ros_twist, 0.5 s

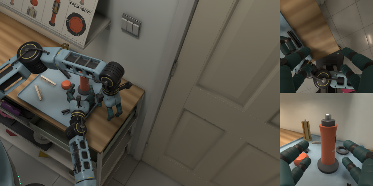R 497 259 91, 53 85 -8, 85 -53 0, 61, tips 19 -39 131, 19 39 131, -19 39 131, -19 -38 131. L 515 55 206, 0 0 -100, 0 -100 0, 56, tips 19 36 131, 19 -36 131, -19 -35 131, -19 36 131. Base. Camera 178 -460 1213, 40 42 -81, 84 -53 13

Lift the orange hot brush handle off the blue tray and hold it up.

right_twist: {linear: {x: 0.004, y: 0.005, z: -0.002}, angular: {x: 0.00, y: 0.00, z: 0.00}}
right_gripper: {position: 0.062}
right_thumb: {thumb_x: 0.000, thumb_y: 0.000, thumb_z: 0.000}
right_index: {index_x: 0.000, index_y: 0.000, index_z: 0.000}
right_middle: {middle_x: 0.000, middle_y: 0.000, middle_z: 0.000}
right_ring: {ring_x: 0.000, ring_y: 0.000, ring_z: 0.000}
left_twist: {linear: {x: -0.002, y: 0.000, z: 0.001}, angular: {x: 0.00, y: 0.00, z: 0.00}}
left_gripper: {position: 0.056}
left_thumb: {thumb_x: 0.000, thumb_y: 0.000, thumb_z: 0.000}
left_index: {index_x: 0.000, index_y: 0.000, index_z: 0.000}
left_middle: {middle_x: 0.000, middle_y: 0.000, middle_z: 0.000}
left_ring: {ring_x: 0.000, ring_y: 0.000, ring_z: 0.000}
cmd_vel: {linear: {x: 0.000, y: 0.000}, angular: {z: 0.000}}
